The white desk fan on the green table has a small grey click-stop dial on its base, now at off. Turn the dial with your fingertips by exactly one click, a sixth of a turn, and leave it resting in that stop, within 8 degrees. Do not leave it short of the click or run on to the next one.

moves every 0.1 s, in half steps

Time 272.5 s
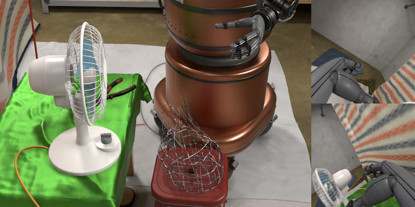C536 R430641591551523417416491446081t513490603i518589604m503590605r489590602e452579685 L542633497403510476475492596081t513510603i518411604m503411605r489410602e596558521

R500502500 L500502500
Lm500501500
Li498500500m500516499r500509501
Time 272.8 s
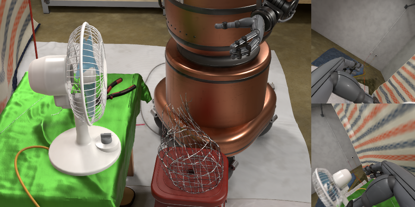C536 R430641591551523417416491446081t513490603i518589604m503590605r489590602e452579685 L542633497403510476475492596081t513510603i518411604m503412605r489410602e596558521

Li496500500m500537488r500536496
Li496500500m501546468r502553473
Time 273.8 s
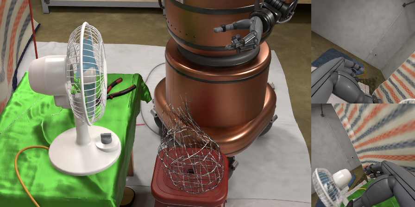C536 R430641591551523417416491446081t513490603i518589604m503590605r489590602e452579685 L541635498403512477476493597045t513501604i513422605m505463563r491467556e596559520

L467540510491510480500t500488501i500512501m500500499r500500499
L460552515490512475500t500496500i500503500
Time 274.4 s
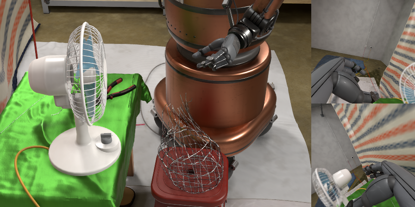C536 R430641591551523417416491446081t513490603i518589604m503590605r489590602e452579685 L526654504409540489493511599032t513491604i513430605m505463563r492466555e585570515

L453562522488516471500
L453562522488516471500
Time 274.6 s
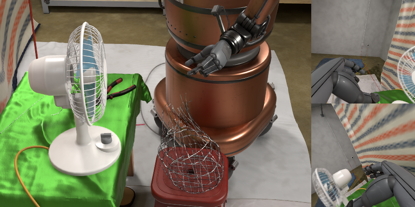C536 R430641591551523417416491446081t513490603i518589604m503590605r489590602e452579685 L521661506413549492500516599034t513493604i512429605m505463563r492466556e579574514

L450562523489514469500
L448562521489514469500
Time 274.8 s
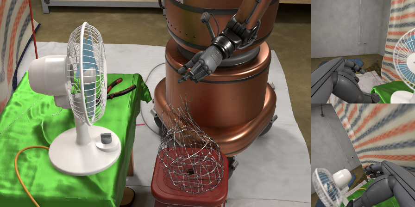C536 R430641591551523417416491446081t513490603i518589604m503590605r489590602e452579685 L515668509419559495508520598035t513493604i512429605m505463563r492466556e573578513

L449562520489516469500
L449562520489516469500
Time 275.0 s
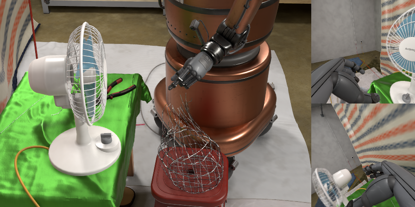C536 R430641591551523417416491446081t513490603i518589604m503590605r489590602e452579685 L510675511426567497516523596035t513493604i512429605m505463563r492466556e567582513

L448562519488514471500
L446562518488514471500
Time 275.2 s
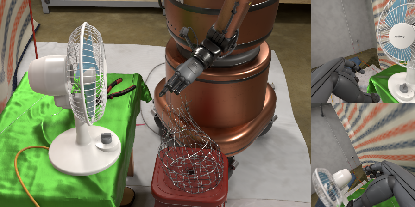C536 R430641591551523417416491446081t513490603i518589604m503590605r489590602e452579685 L504682513434575497524525594035t513493604i512429605m505463563r492466556e560585514

L445560515487514468500
L443560511487514468500
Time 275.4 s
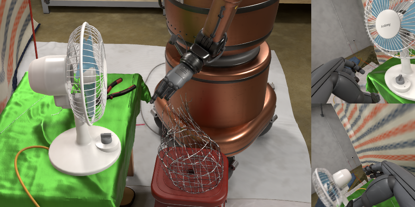C536 R430641591551523417416491446081t513490603i518589604m503590605r489590602e452579685 L499689515443582497533526591035t513493604i512429605m505463563r492466556e552588515

L441560507489516469500
L443556504490514472500
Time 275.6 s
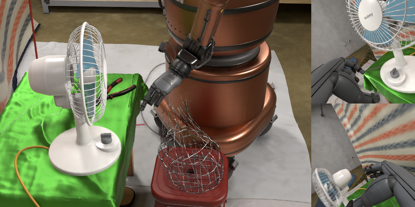C536 R430641591551523417416491446081t513490603i518589604m503590605r489590602e452579685 L492695515452588496541526587035t513493604i512429605m505463563r492466556e544591518

L450548501490512475500
L461536498491510480500
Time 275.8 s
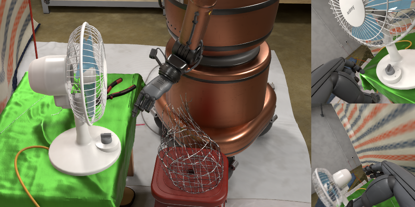C536 R430641591551523417416491446081t513490603i518589604m503590605r489590602e452579685 L487700515460591495547525585035t513493604i512429605m505463563r492466556e537593521

L472524499494506487500
L484514499498504492500
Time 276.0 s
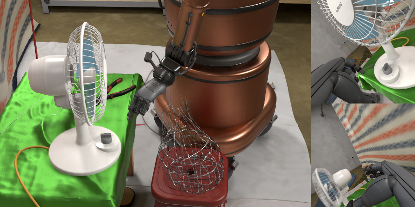C536 R430641591551523417416491446081t513490603i518589604m503590605r489590602e452579685 L485702515464593494550525583035t513493604i512429605m505463563r492466556e534594523

hold
L498502499500500500500
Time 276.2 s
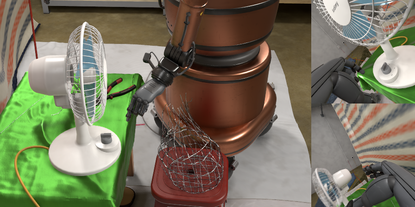C536 R430641591551523417416491446081t513490603i518589604m503590605r489590602e452579685 L484702515464593494550524583035t513493604i512429605m505463563r492466556e533594523

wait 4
L503504499
hold
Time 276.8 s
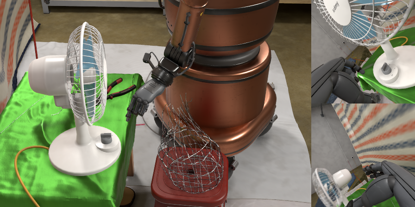C536 R430641591551523417416491446081t513490603i518589604m503590605r489590602e452579685 L485703515464593494550524583035t513493604i512429605m505463563r492466556e533595523

hold
L498504499
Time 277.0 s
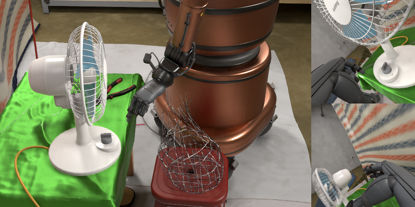C536 R430641591551523417416491446081t513490603i518589604m503590605r489590602e452579685 L485703515464593494550524583035t513493604i512429605m505463563r492466556e533595523

L487510494503500499500
L474520488506498499500
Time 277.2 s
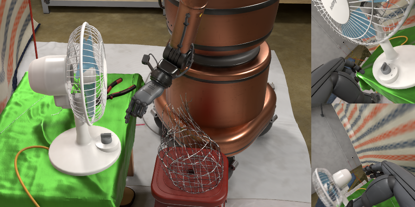C536 R430641591551523417416491446081t513490603i518589604m503590605r489590602e452579685 L483704514465593496550523583035t513493604i512429605m505463563r492466556e533595523

L464526482508498498500
L458532480511498498500
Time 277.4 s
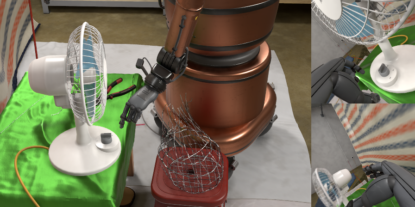C536 R430641591551523417416491446081t513490603i518589604m503590605r489590602e452579685 L479707512465594499550520585035t513493604i512429605m505463563r492466556e531597525

L457534482511498498500
L455534485510498499500
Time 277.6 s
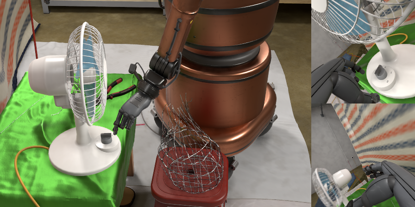C536 R430641591551523417416491446081t513490603i518589604m503590605r489590602e452579685 L474711510466594502549516586035t513493604i512429605m505463563r492466556e530600526

L457530489510498499500
L463528491510496499500t500494500i500505500
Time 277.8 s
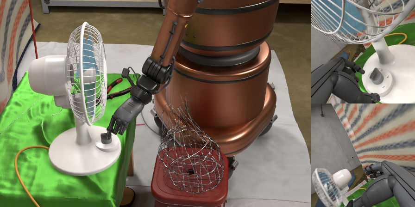C536 R430641591551523417416491446081t513490603i518589604m503590605r489590602e452579685 L469714509466594506548512587034t513493604i512429605m505463563r492466556e528604529

L468524494510496499500t500488500i501511500m500500499r500500499
L473520497508498498500t500495500i500504500m500500499
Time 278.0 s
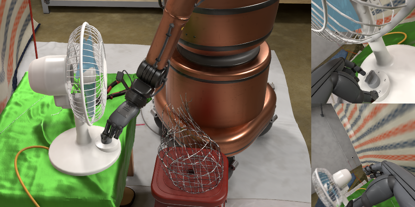C536 R430641591551523417416491446081t513490603i518589604m503590605r489590602e452579685 L466716509467594509547509588024t513486604i513436605m505463562r492466555e527607531

L482514498506498499500t500486498i501513498m500500499
L490508501t500502500i500498500m500500501
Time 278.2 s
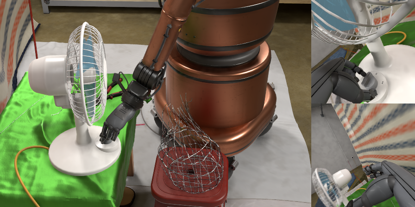C536 R430641591551523417416491446081t513490603i518589604m503590605r489590602e452579685 L464717509467594510547507588020t513483604i513438605m505463562r492466555e526608532

L496504500m500500501
Lt500507501i499493501r500500501
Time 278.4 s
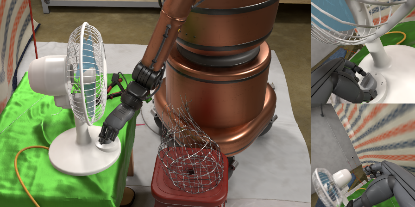C536 R430641591551523417416491446081t513490603i518589604m503590605r489590602e452579685 L464717509467594510547507588022t513484604i513436605m505463562r492466555e525609533

Li500497500
hold
Lt500494500i500505500
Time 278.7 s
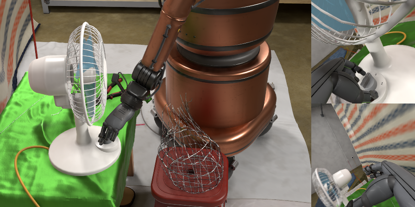C536 R430641591551523417416491446081t513490603i518589604m503590605r489590602e452579685 L464717509467594510547507588027t513488605i513433605m505463563r492466556e525609533

hold
L501502498i500505500
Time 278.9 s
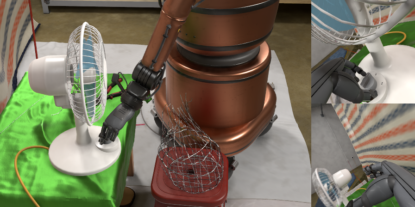C536 R430641591551523417416491446081t513490603i518589604m503590605r489590602e452579685 L464717509467594510547507588021t513484605i513437605m505463563r492466556e525609533

Lt500495500i500505500
Lt500499500i500501500
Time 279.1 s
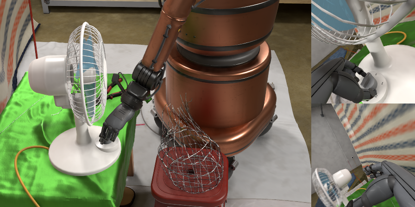C536 R430641591551523417416491446081t513490603i518589604m503590605r489590602e452579685 L464717508467594510547507588019t513482605i513439605m505463563r492466556e525609532

Lt500495499i500505499m500500499r500500499
L499500497t501489497i501510497m500500497r500500497
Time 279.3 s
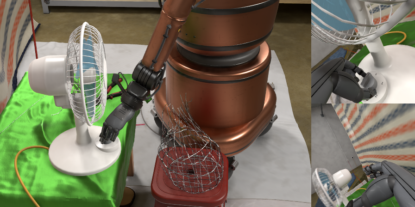C536 R430641591551523417416491446081t513490603i518589604m503590605r489590602e452579685 L464717509467594510547507588016t513481604i513441605m505463562r492466555e525609532

Lt501484496i502515496
Lm500500497r500500497
Lt501488497i501511497m500500501r500500501
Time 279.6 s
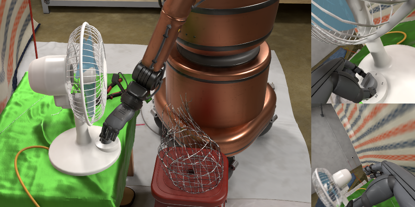C536 R430641591551523417416491446081t513490603i518589604m503590605r489590602e452579685 L464717508467594510547507588015t513480604i513443605m505463559r492466553e525609532

Lt500500499i500499500m500500503r500500503
Lt500505500i500495500m500500504
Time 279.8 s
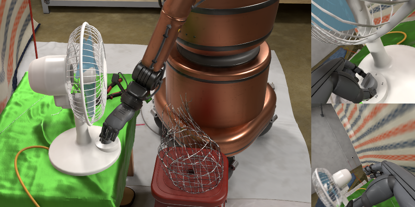C536 R430641591551523417416491446081t513490603i518589604m503590605r489590602e452579685 L464717508467594510547507588016t513481604i513443605m505464561r492466554e525609532

Lm500499503r500500503
Lt501502500i499496500m500499502
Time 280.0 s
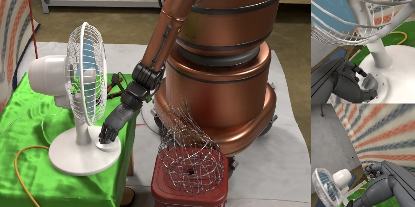C536 R430641591551523417416491446081t513490603i518589604m503590605r489590602e452579685 L464717508467594510547507588021t513485604i513439605m505463563r492466556e525609532

Lt502501500m500499502r500500502
Lt502500500r500500502
Lt501497500i499503500m500500502
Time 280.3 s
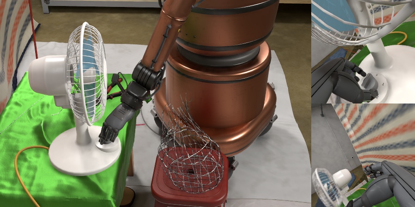C536 R430641591551523417416491446081t513490603i518589604m503590605r489590602e452579685 L464717508467594510547507588023t514485604i512437605m505462565r492467558e525609532

Lt500490499i500510499
Lt500484497i502516497
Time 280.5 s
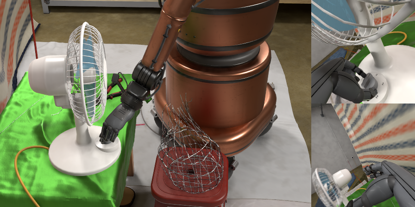C536 R430641591551523417416491446081t513490603i518589604m503590605r489590602e452579685 L464717508467594510547507588016t514481604i512442604m505463566r492467559e525609532

Lt497484497i503515497r500500501
L500502500
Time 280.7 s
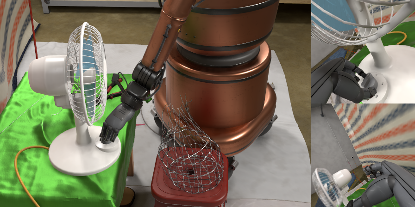C536 R430641591551523417416491446081t513490603i518589604m503590605r489590602e452579685 L464717508467594510547507588015t513481604i513443605m505463566r492467559e525609532

Lt497486497i503513496m500499501
Lt497485497
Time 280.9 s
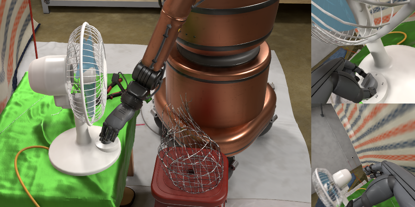C536 R430641591551523417416491446081t513490603i518589604m503590605r489590602e452579685 L464717508467594510547507588015t513480604i514443605m505462566r492467559e525609532

Lt496484496i503514495
Lt495484496i503514495
